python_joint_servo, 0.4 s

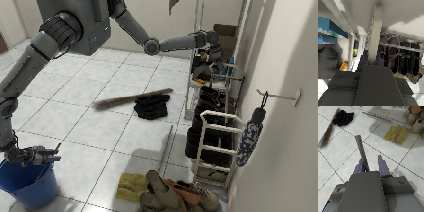R joints -42 45 -65 55 49 49 38, -97 -353 295, 52 61 -60, 73 -68 -6, 40. L joints 39 0 21 66 -3 -80 -15, 707 348 567, 43 -9 -90, 0 -100 10, 21. Torso joints 108. Base. Camera 634 -979 1309, -19 74 -64, 97 25 1
right.servo_j([-0.739, 0.793, -1.128, 0.957, 0.854, 0.854, 0.668])
right.gripper.move(0.040)
left.servo_j([0.672, 0.002, 0.363, 1.157, -0.046, -1.398, -0.270])
left.gripper.move(0.021)
torso.move(0.108)
base.move(0.000, 0.000, 0.000)

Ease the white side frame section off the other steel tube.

right.servo_j([-0.778, 0.810, -1.108, 0.966, 0.879, 0.873, 0.681])
left.servo_j([0.675, 0.000, 0.387, 1.146, -0.054, -1.403, -0.278])
left.gripper.move(0.000)
